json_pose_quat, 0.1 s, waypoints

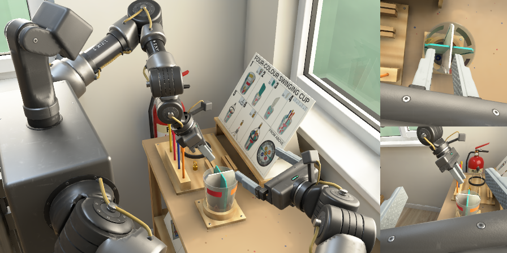R 473 -140 367, -14 99 -7, 98 15 14, 110. L 494 148 211, 53 -12 -84, -24 -97 -1, 25. Base. Camera 0 -780 947, 36 77 -52, 90 -43 -2
{"right": {"position": [0.473, -0.140, 0.367], "rotation": [0.484, -0.440, -0.584, -0.482], "gripper": 0.110}, "left": {"position": [0.494, 0.148, 0.211], "rotation": [0.030, 0.952, -0.117, 0.281], "gripper": 0.025}, "base": [0.000, 0.000, 0.000]}

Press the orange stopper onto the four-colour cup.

{"right": {"position": [0.474, -0.138, 0.367], "rotation": [0.483, -0.440, -0.584, -0.481]}, "left": {"position": [0.478, 0.212, 0.216], "rotation": [0.066, 0.932, -0.234, 0.268]}}
